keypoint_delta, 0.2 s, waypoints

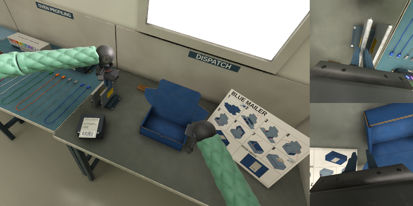R 292 693 429, 19 87 47, -93 0 37, 28. L -175 675 695, 0 100 0, -93 0 36, 11. Base. Camera 808, 10 74 66, 99 -13 0

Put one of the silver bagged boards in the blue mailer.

R499499500500501500501501500 L517458474503498509492500506 B500500500
